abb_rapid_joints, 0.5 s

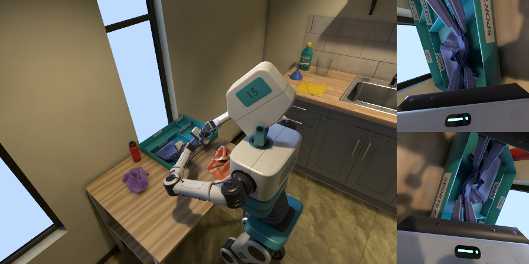R joints 91 34 -113 92 -124 39 -27, 634 -114 37, 58 24 -78, 76 18 62, 5. L joints 71 14 -89 79 30 -57 -18, 659 -12 35, 70 -18 -69, -68 8 -72, 9. Torso joints 331. Base. Camera -259 748 1132, 53 -58 -62, -77 -63 -7
T_ROB_R: MoveAbsJ [90.7,34.1,-112.5,91.5,-124.2,39.4,-26.7], vmax, fine, tool0;
T_ROB_R: g_MoveTo 5.1;
T_ROB_L: MoveAbsJ [70.8,14.4,-89.0,79.3,30.2,-57.4,-18.3], vmax, fine, tool0;
T_ROB_L: g_MoveTo 8.6;
Set_torso [331.4];
Set_base [0.0,0.0,0.0];

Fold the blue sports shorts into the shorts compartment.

T_ROB_R: MoveAbsJ [90.8,34.0,-112.5,91.5,-124.1,39.6,-26.7], vmax, fine, tool0;
T_ROB_R: g_MoveTo 4.0;
T_ROB_L: MoveAbsJ [71.6,13.7,-88.6,78.1,31.2,-57.4,-19.3], vmax, fine, tool0;
T_ROB_L: g_MoveTo 34.6;
Set_base [-0.2,0.0,0.0];
